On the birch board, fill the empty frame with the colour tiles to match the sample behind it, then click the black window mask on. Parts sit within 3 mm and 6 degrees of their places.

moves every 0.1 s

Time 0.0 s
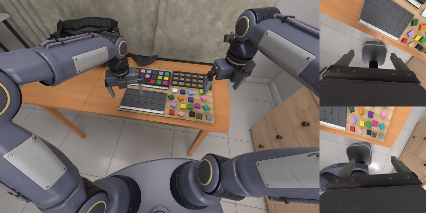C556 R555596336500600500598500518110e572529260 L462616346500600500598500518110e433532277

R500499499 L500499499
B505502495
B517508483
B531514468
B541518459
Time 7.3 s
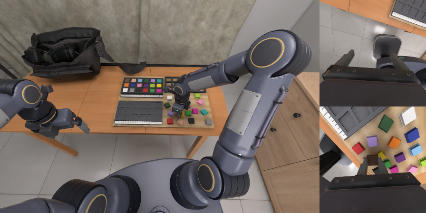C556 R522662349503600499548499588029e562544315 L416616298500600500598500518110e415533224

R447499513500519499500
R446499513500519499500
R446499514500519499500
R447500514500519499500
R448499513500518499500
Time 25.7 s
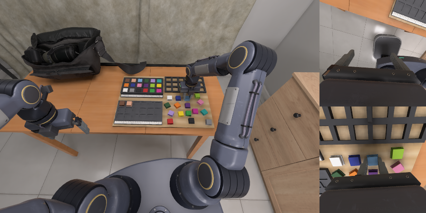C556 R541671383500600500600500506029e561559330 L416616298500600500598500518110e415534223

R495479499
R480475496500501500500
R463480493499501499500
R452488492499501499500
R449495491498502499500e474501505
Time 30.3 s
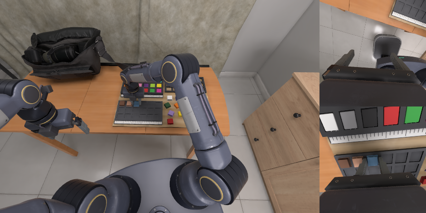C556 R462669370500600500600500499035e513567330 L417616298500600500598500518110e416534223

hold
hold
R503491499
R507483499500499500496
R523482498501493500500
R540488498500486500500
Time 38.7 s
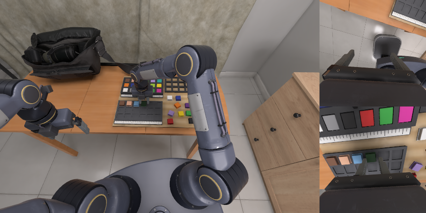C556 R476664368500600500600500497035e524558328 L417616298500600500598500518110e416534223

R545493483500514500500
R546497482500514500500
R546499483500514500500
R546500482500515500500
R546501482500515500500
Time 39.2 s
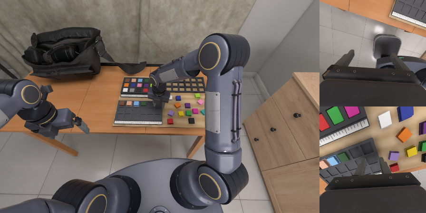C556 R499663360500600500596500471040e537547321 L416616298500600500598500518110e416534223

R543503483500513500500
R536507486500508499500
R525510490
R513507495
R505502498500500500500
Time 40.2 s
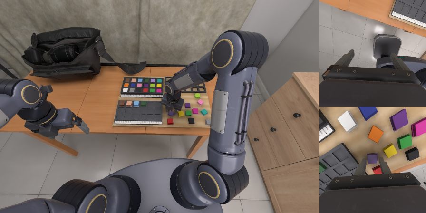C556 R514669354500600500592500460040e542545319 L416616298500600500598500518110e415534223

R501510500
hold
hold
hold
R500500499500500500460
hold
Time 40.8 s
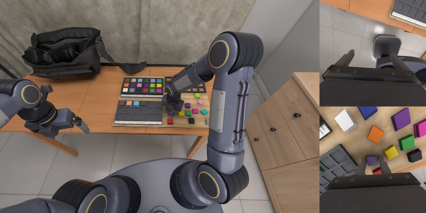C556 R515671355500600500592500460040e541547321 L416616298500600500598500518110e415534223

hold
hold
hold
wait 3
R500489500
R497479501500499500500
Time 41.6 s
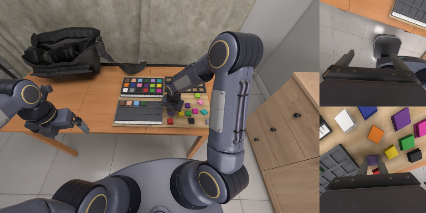C556 R515670354500600500592500460029e542546320 L416616298500600500598500518110e415534223

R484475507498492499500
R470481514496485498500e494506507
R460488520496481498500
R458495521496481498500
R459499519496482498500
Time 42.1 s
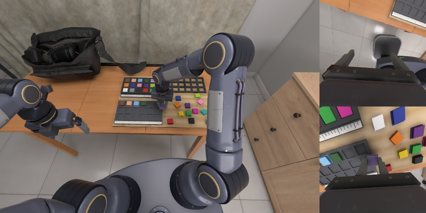C556 R500662362504600495598495483030e537550323 L416616298500600500598500518110e416534223

R459501519497483498500
R465505517498488499500
R475508512
R487506506
hold
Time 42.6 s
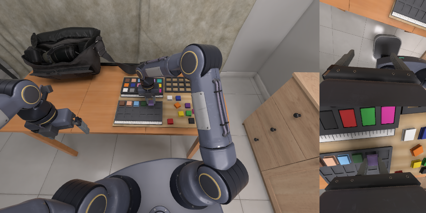C556 R484665369507599492600493500029e526560330 L417616298500600500598500518110e416534223

hold
hold
R501506500
R500511500
R499510501501500500500
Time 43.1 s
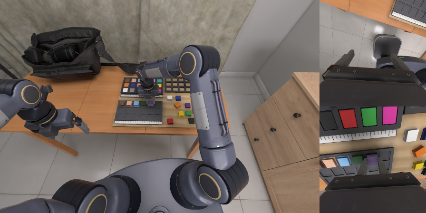C556 R484667369507599492600493500029e525561331 L416616298500600500598500518110e416534223

R498504502502500501500
R499502500505500504500
R501503499507500507500
R501502499
R501500499502500502500
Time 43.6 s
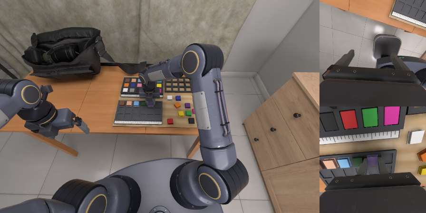C556 R484669370500600500600500499029e527559330 L416616298500600500598500518110e415534223

hold
hold
R501500499500500500510
R501500499500500500506
hold
hold
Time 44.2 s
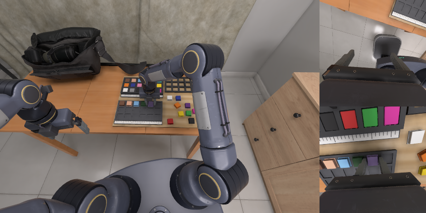C556 R484669370500600500600500499039e527559330 L416616298500600500598500518110e416534223

hold
hold
hold
hold
R502490499
R507483498500499500505
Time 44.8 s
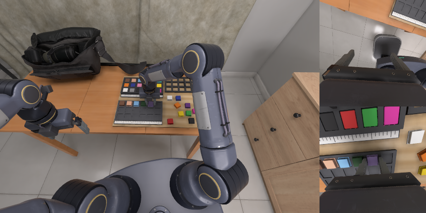C556 R484668369500600500600500499035e528558329 L416616298500600500598500518110e416534223

R523482496500496500500
R541487493500492500500
R551493491500489500500
R554496491500489500500
R553499491500489500500
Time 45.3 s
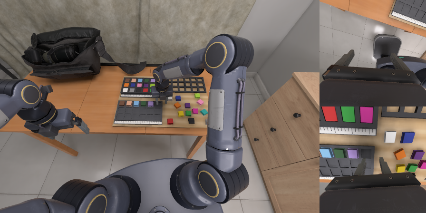C556 R503663367500600500599500513040e542551325 L416616298500600500598500518110e415534223

R552499491500489500500
R551500491500489500500
R553499491500489500500
R553499490500489500500
R553499490500489499500e534497486
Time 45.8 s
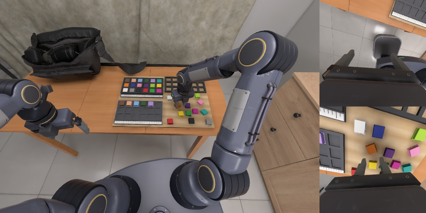C556 R530662363499600500595501532040e560546318 L416616298500600500598500518110e415534223

R552500491500489499500e532498485
R553500491500489500500
R552501491500489500500
R551503491500490500500
R542507492500493499500
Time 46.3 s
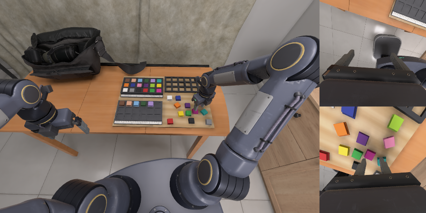C556 R556663359499600500587500550040e575546310 L416616298500600500598500518110e415534223

R529510494
R515507497
hold
hold
R500499499
hold
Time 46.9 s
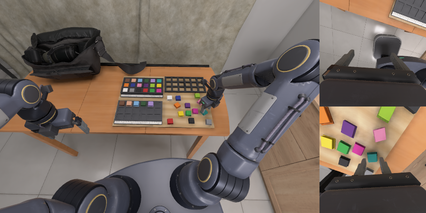C556 R564666358500600500585500552040e578547310 L416616298500600500598500518110e415534223

hold
R499500499
hold
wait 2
R499505499
R499510499
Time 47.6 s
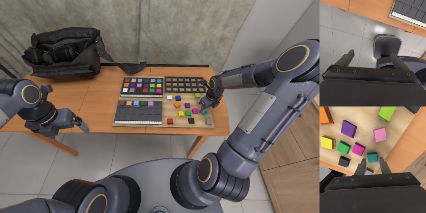C556 R564667358500600500585500552040e578547311 L416616298500600500598500518110e415534224

R499512499
R500509499
R500505499
hold
hold
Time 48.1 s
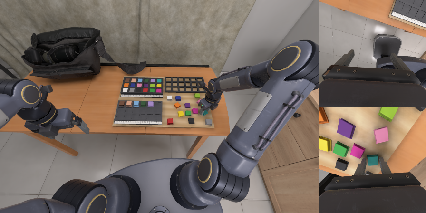C556 R564671357500600500585500552040e578549313 L416616298500600500598500518110e415534223

R500500499500501500460
hold
hold
hold
hold
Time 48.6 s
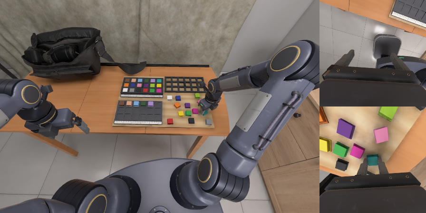C556 R564671357500600500586500551029e578549313 L416616298500600500598500518110e415534223

hold
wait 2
R499488499
R495478500
R480475503499505500500
R463481506498510499500
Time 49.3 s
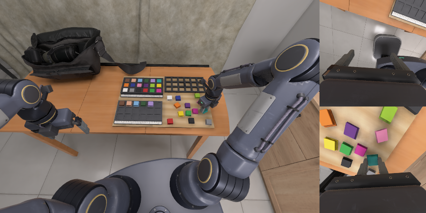C556 R561665358500600500587500549029e576546310 L416616298500600500598500518110e415534224

R452489509499512498500
R448494509499513498500
R448498508499513498500
R447499509499513498500
R448499509499513498500
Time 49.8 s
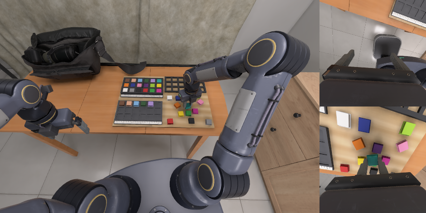C556 R535662362504600497596497529029e561546318 L416616298500600500598500518110e415534223

R448499509499513498500
R448500508499513498500
R448500508499513498500
R448501509499512499500e466514515
R450502508499512499500e468516514
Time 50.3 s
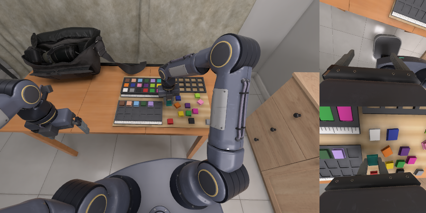C556 R508662367507600494600494506029e542552326 L416616298500600500598500518110e416534223

R460505507
R469507505500503500500
R485505502
R495502500
hold
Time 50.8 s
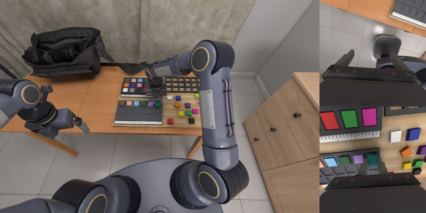C556 R495665369507599493600493499029e533557329 L416616298500600500598500518110e416534223

hold
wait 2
R501505499
R501511500
R500511501
R498505502502500501500
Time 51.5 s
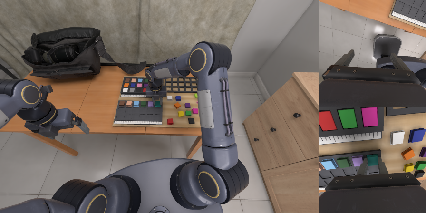C556 R495668369507599493600493500029e533559331 L416616298500600500598500518110e416534223

R499502501505500504500
R500503499507500507500
R500502499505500506500
hold
hold
R500499499500500500510
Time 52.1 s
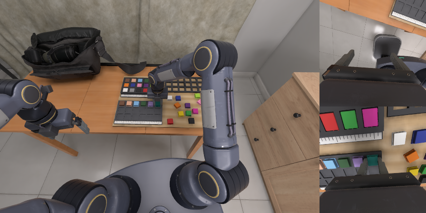C556 R495669369500600500600500499029e535557330 L416616298500600500598500518110e415534223

R500499499500500500506
hold
hold
hold
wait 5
R502500500
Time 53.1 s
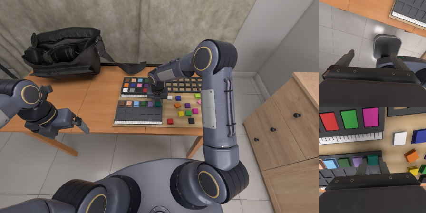C556 R494669369500600500600500499035e535557330 L416616298500600500598500518110e416534223

hold
hold
hold
R502491499
R506483499501499500505
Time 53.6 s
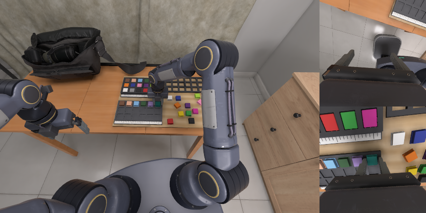C556 R495667370500600500600500499035e536556329 L416616298500600500598500518110e416534223

R519481499501492500500
R532487498500485500500
R541493498499481500500
R544497498500479500500
R543501498500479500500
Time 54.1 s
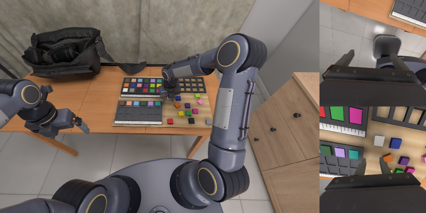C556 R513663369500600500596500528040e548551325 L416616298500600500598500518110e415534223

R540503498500480500500
R533507498500480500500
R523509499500482500500
R512507499500488500500
R504503499
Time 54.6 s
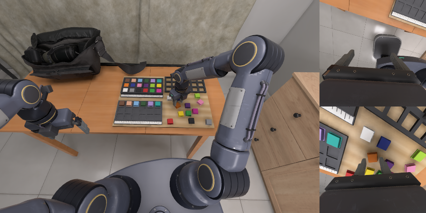C556 R525666369500600500584500554040e559552325 L416616298500600500598500518110e415534223

hold
hold
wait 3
R499499499
hold
hold
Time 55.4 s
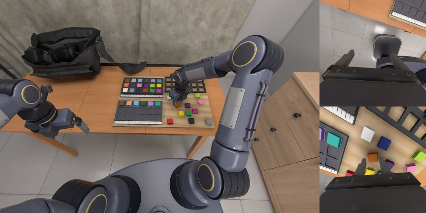C556 R525666369500600500584500554040e559552325 L416616298500600500598500518110e415534223

hold
R500505500500499500500
R500510500500498500500
R500512499
R500509499
R500505499
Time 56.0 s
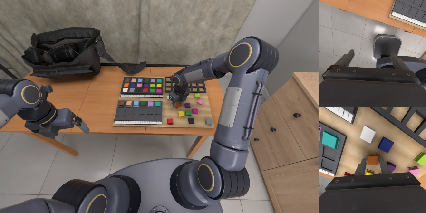C556 R524671369500600500583500555040e558555327 L416616298500600500598500518110e415534223

hold
R501500499
R501500499500500500460
hold
hold
hold
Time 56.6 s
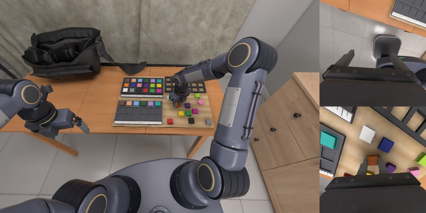C556 R525671369500600500583500555029e558555327 L416616298500600500598500518110e415534223

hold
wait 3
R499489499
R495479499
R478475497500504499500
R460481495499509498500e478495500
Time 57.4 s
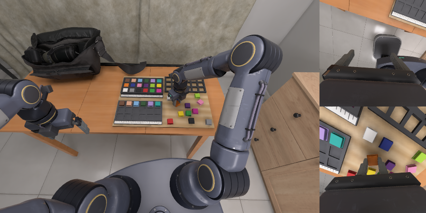C556 R521665369500600500585500553029e556552325 L416616298500600500598500518110e415534223

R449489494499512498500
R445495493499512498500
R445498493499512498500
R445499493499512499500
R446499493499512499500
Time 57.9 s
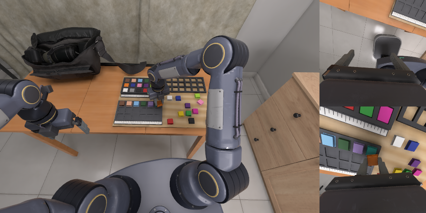C556 R494662365504600497594497534030e538554327 L416616298500600500598500518110e416534223

R446500493499511499500
R445499493499511499500
R445500493499512498500
R446499493500512498500
R446500493500512499500
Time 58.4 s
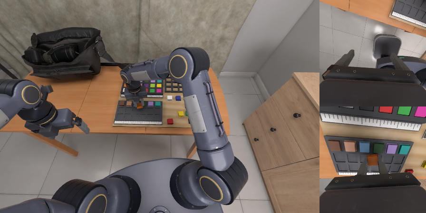C556 R465662362507600495599494514029e516561327 L417616298500600500598500518110e416534223

R446500493499511499500
R448502494499510499500
R455505494500507499500
R469507496500503500500
R484505497
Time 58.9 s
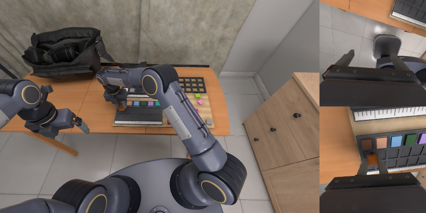C556 R442664359508599493600492499029e498574324 L417616298500600500598500518110e416534223

R495502499
hold
hold
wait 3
R502498500
hold
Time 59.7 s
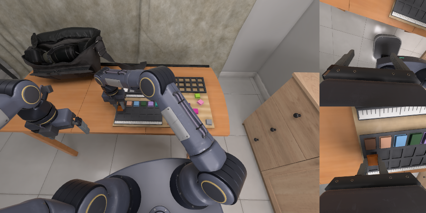C556 R440665359508599492600492500029e497575324 L417616298500600500598500518110e416534223

hold
hold
R500506499
R500512499
R500511501501500501500
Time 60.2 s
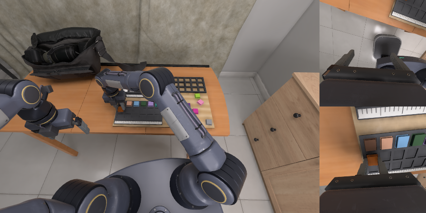C556 R440668359508599492600492500029e496577325 L417616298500600500598500518110e416534223

R499504503502500502500
R499502501505500504500
R501503500507500507500e511486501
R502501500506500506500
R502500500
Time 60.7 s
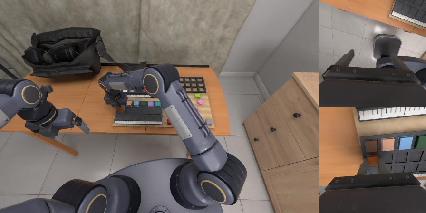C556 R440669359500600500600500499029e499572325 L417616298500600500598500518110e416534223

hold
hold
R501499500500500500510
R501499500500500500506
hold
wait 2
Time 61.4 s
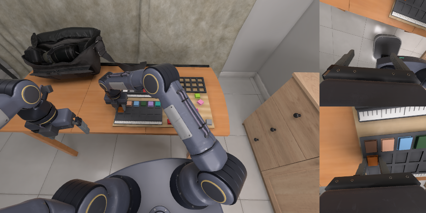C556 R440669359500600500600500499035e499573325 L417616298500600500598500518110e416534223

hold
hold
R502491499
R507483500500500500505
R525481505
R545488511500499500500
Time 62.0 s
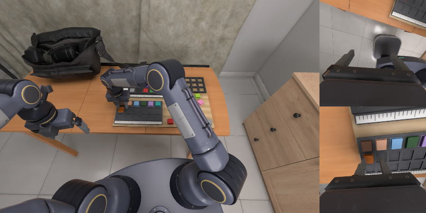C556 R446664361500600500600500499040e503568325 L417616298500600500598500518110e416534223

R557493515
R557497514500498500500
R558498514
R558499514500499500500
R558499514500499500500
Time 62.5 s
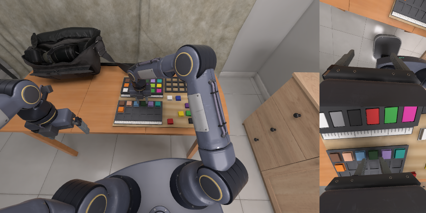C556 R475663369500600500600500502040e522559328 L416616298500600500598500518110e416534223

R558499514
R558499514500499500500
R557499514500499500500e538497503
R559499514
R558500514500499500500
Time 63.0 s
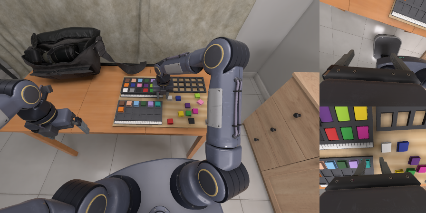C556 R504663377500600500600500503040e542555329 L416616298500600500598500518110e415534223

R556501514
R555503514500499499500
R545506511
R533509508500499500500
R518507504
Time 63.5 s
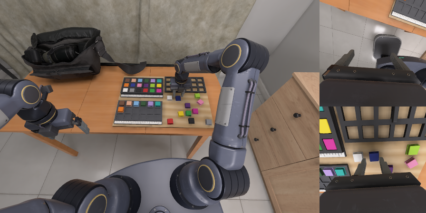C556 R527666383500600500600500505040e554557329 L416616298500600500598500518110e415534223

hold
hold
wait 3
R500500499
R499500499
hold
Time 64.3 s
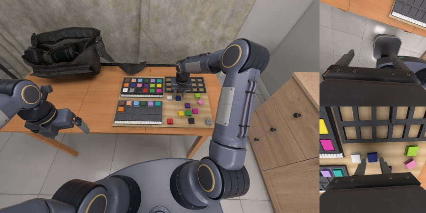C556 R527666383500600500600500505040e555557330 L416616298500600500598500518110e415534223

hold
hold
R500505499
R500511499500501500500
R500512499
R501510500
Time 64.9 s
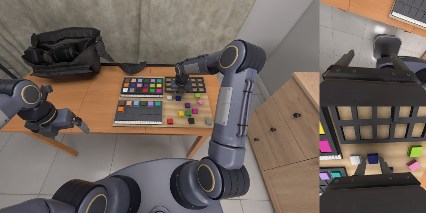C556 R527670383500600500600500504040e554559331 L416616298500600500598500518110e415534223

hold
hold
R500499499
R500499499500500500460
hold
hold
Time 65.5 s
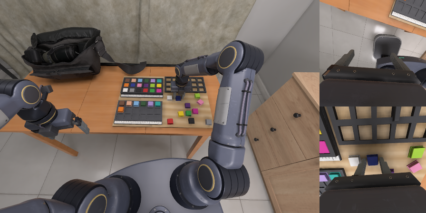C556 R527671383500600500600500504040e554560332 L416616298500600500598500518110e415534223

hold
hold
hold
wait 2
R499489499
R495479498
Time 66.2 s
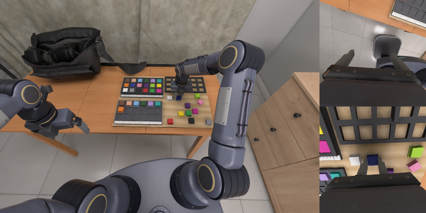C556 R527669383500600500600500504029e554559331 L416616298500600500598500518110e415534223

R477475492500500499500
R459481486499501498500
R446488483498501498500
R443495482498501498500
R443499481498501499500e467504503
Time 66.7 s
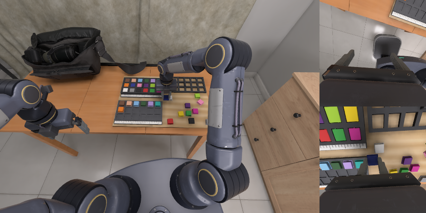C556 R504662376503600497600497503029e543555329 L416616298500600500598500518110e415534223

R442500480498501499500e466506502
R443499482499501499500e465508501
R443499482499501499500
R443499482498501499500
R444500482498501498500
